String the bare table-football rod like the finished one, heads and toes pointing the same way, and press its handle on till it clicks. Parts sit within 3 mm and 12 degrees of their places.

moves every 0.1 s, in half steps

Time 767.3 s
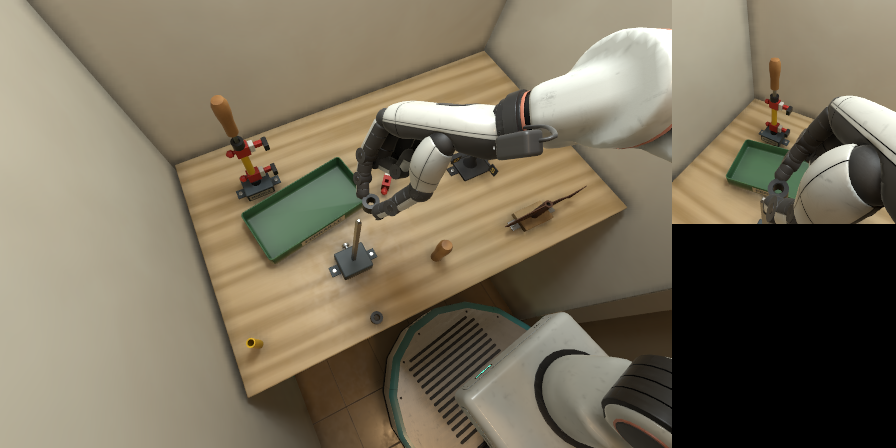C567 R512610305461586466442506582007t522547675i523586677m509564589r486560580l469560572e625545222

R517512522501478507500
R518512519501478507500
R515510515502482505500
R511508511502486505500
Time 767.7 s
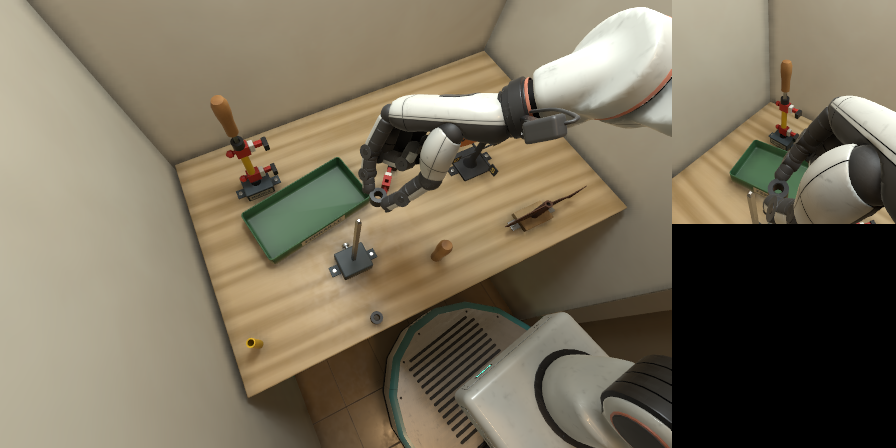C567 R515612309463584462431502572007t522547675i523586677m509564589r486560580l469560572e620544225

R507504505501492503500
R504500502
hold
hold
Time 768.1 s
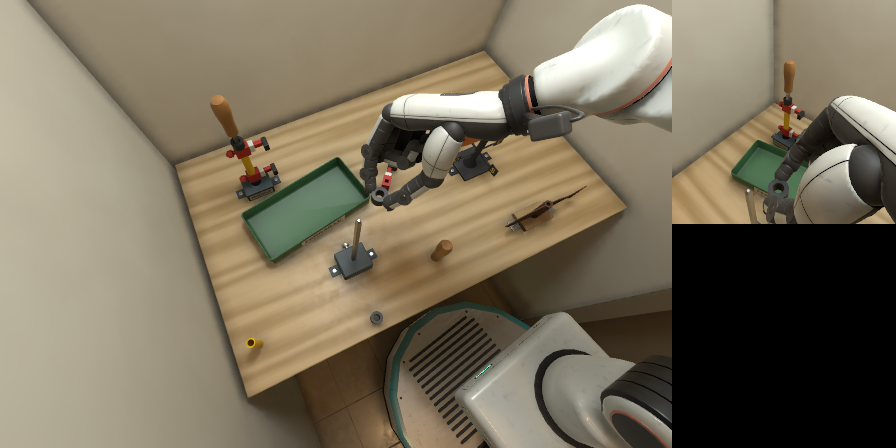C567 R515612309463584461429501571007t522547675i523586677m509564589r486560580l469560572e619544227

R488500486
R474502474502500501500
R468504467503500499500
R471504470
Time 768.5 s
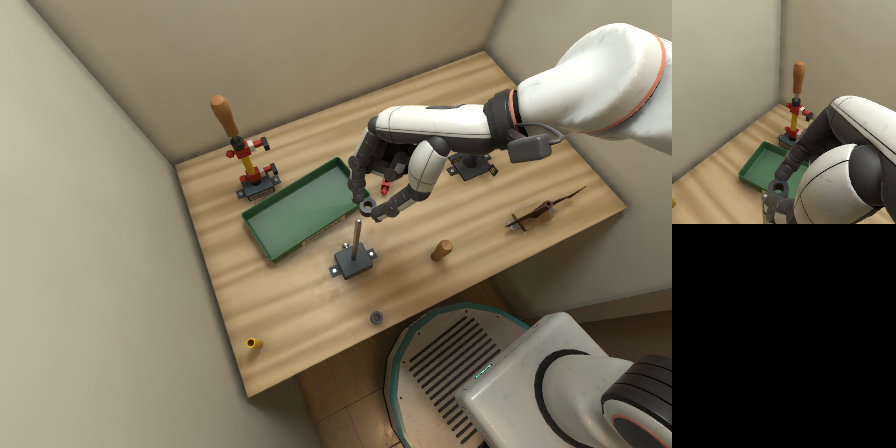C567 R510613304463585462429501571007t522547675i523586677m509564589r486560580l469560572e620544226

R481504479
R489504489
R495506496
R499508497
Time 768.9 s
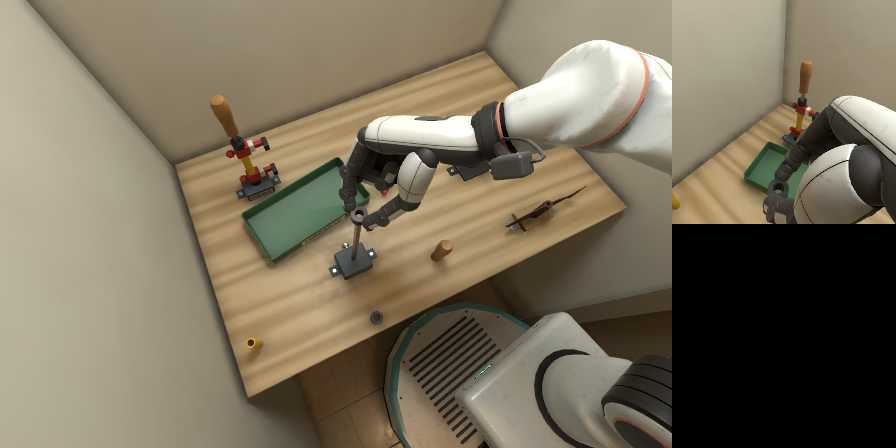C567 R507615302463585462429501571007t522547675i523586677m509564589r486560580l469560572e621544226

R503510499
R502510501
R502510501
R502510501
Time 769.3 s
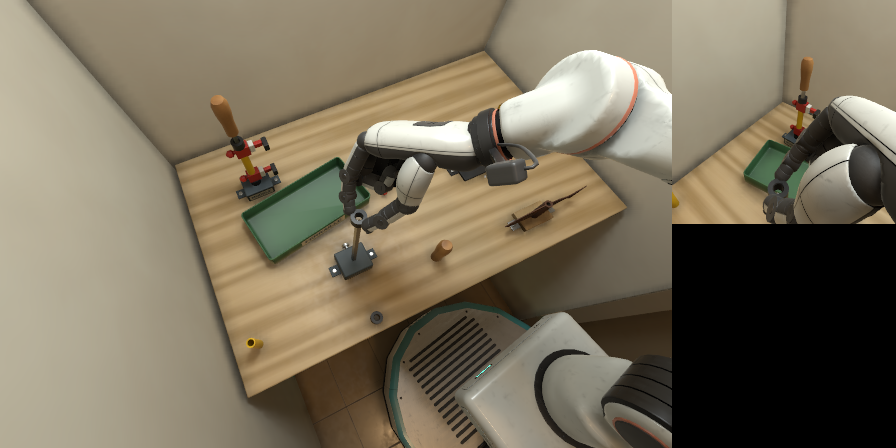C567 R507617302463585462429501571007t522547675i523586677m509564589r486560580l469560572e620544226

R502516501
R502524501
R503536499
R501546498
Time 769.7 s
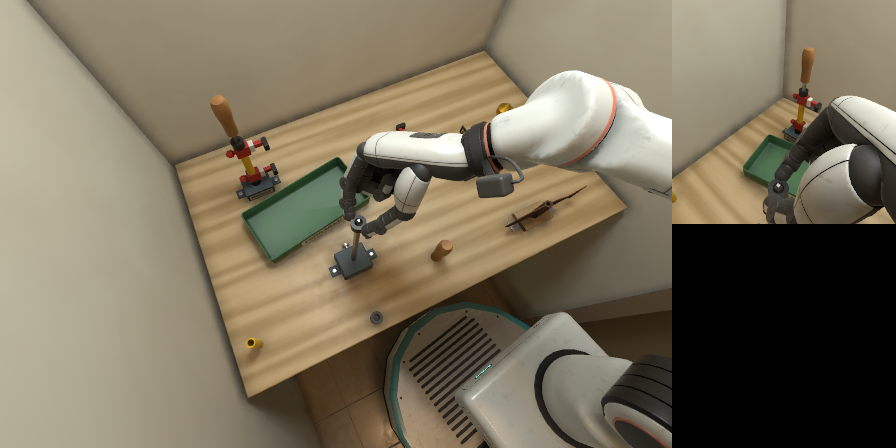C567 R508624302463585462429501571007t522547675i523586677m509564589r486560580l469560572e620544227

R500560500
R502574501
R503584499
R503588499
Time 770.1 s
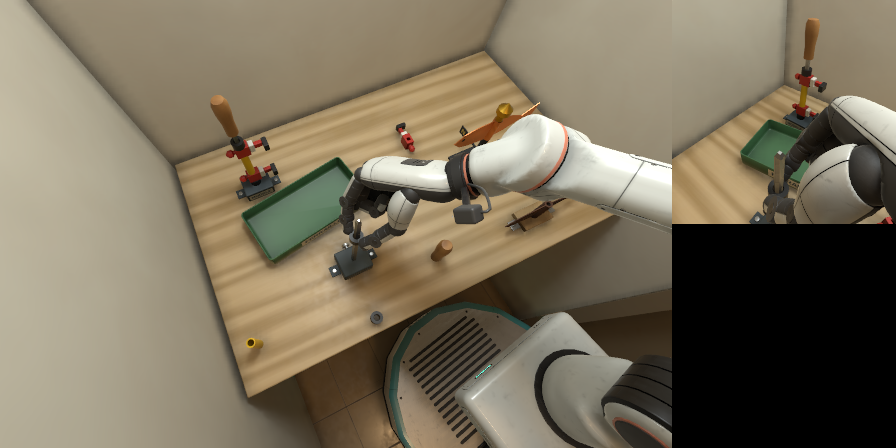C567 R508640302463585462429501570007t522547675i523586677m509564589r486560580l469560572e616544232

R502588501
R502588501
R503584499
R503576499
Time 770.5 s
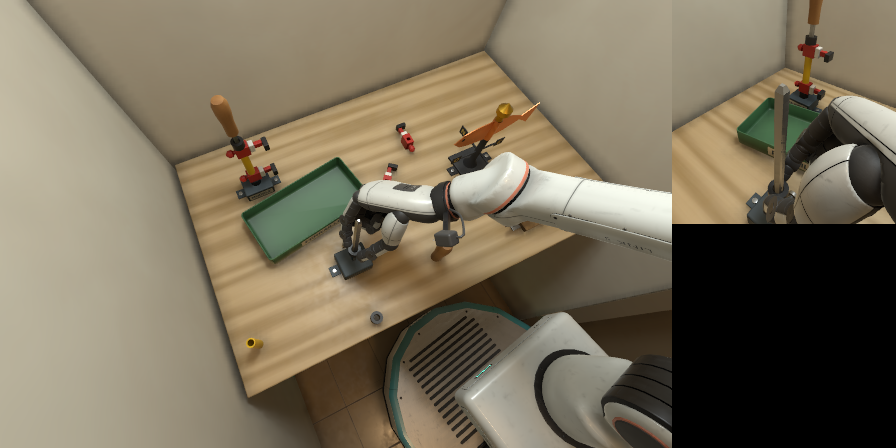C567 R508659302464585462429501570007t522547675i523586677m509564589r486560580l469560572e610544240

R502564501
R502552501
R503538499
R503526499
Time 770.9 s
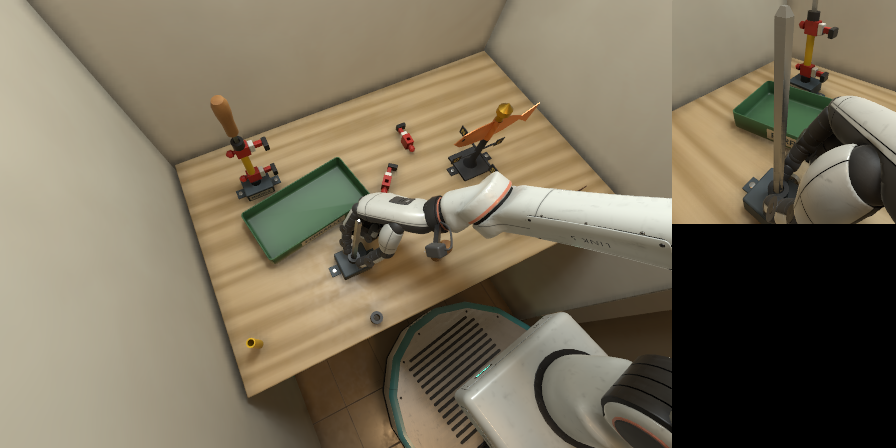C567 R508669302463585462429501571007t522547675i523586677m509564589r486560580l469560572e604545247

R501510498
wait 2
R502500501t501517495i502483495r500501500
Rt501506498i501494498
R502498501t500499500i500501500r500499500
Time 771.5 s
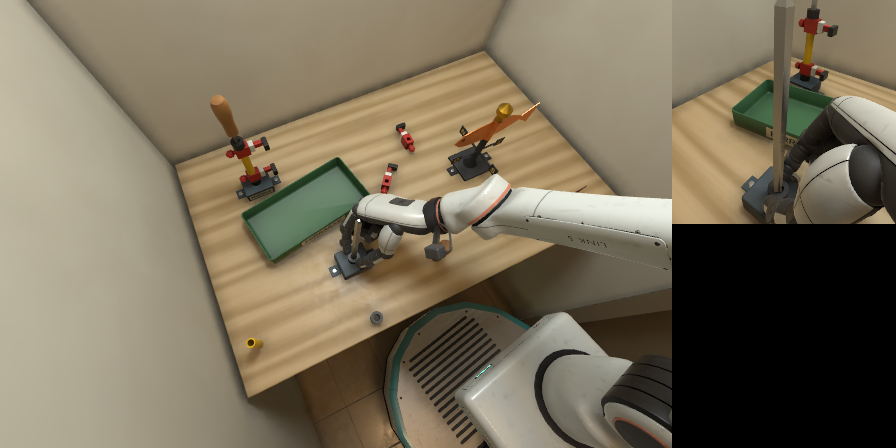C567 R508670302463585462429501571008t523546676i523587677m509564589r486561580l469560572e603545248

R504494502t500499500i500501500r500499500
R510480507t500498500i500502500
R518464519500498500500t500498500i500502500
R526462541499490502500t500493500i500506500m500499502r500500502l500499502
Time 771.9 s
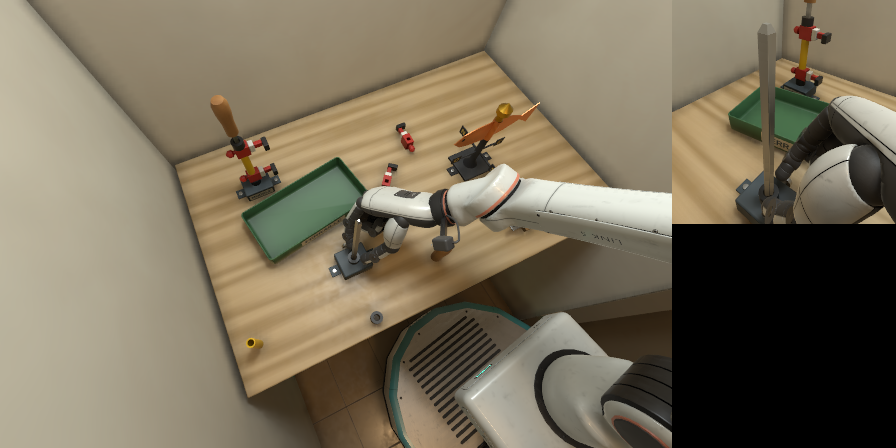C567 R510665305463585462428500570012t523543676i523589677m509564589r486559580l469560572e605545246

R531470561497480503500t499493501i499506501m500501505r500497504
R533486581494474504500i499506501m500499508r500498508l501497507
R530494593492468503500t499497501m499500508l502496506
R527500596492468503500m499498510r500500505l501498507
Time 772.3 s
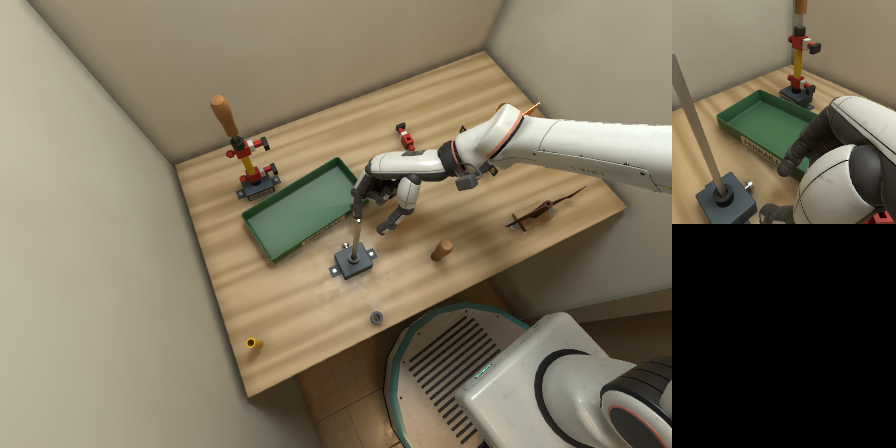C567 R517662322470582452416501554022t522536677i522596678m509563598r486557588l470556579e602548261

R525500600492468503500i500501500r500500503l501499506
R525500595492468503500m500498505r500500503l500501504
R524502591492470503500m500500503r500500503l500500503
R522506581494472504500i499500500r500500503
